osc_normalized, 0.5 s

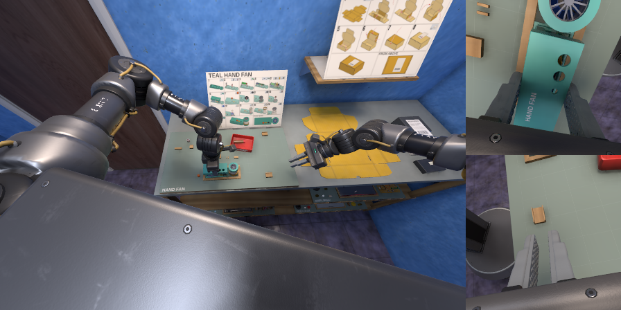R 497 -148 120, -22 67 -71, 95 32 0, 13. L 401 182 71, 0 0 -100, -95 -32 0, 47. Base. Head 15 59. Camera 116 19 721, 50 14 -86, 27 -96 0

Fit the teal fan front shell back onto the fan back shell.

[0.000, 0.000, 0.000, 0.000, 0.000, 0.000, 0.76, 0.002, -0.006, -0.087, 0.000, 0.000, 0.000, 0.35, 0.000, 0.000, 0.000, 0.000, 0.000]
